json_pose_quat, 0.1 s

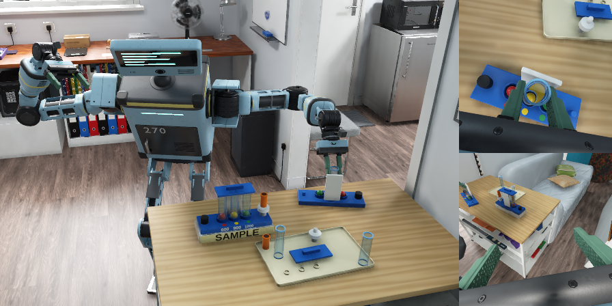R 306 -296 422, 58 69 -42, 81 -53 25, 110. L 330 679 126, 60 10 -79, 16 -99 0, 31. Base. Camera 1865 409 975, -89 -7 -46, -9 100 1
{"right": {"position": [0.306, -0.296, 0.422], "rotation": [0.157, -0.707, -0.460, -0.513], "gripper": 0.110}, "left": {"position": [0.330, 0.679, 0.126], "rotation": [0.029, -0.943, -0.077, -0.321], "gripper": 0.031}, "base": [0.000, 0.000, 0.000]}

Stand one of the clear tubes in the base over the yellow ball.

{"right": {"position": [0.305, -0.296, 0.423]}, "left": {"position": [0.329, 0.679, 0.114], "rotation": [0.029, -0.943, -0.079, -0.322], "gripper": 0.026}}
